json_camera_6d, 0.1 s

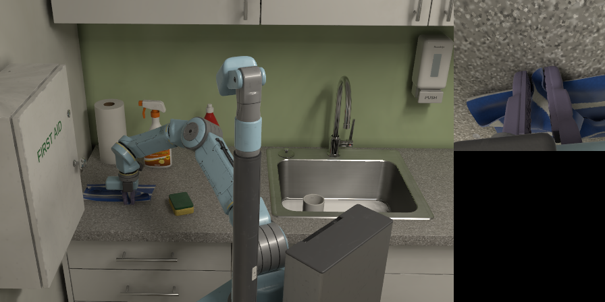R -328 170 1948, 0 89 45, -100 0 0, 13. Base. Camera 1957, 0 -89 -45
{"arm": {"position": [-0.328, 0.170, 1.948], "rotation": [0.003, 0.451, -0.892, -1.000, 0.000, -0.004], "gripper": 0.013}, "base": [0.000, 0.000, 0.000]}

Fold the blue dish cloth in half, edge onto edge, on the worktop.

{"arm": {"position": [-0.334, 0.171, 1.949], "rotation": [0.004, 0.451, -0.893, -1.000, 0.000, -0.004], "gripper": 0.000}, "base": [0.000, 0.000, 0.000]}
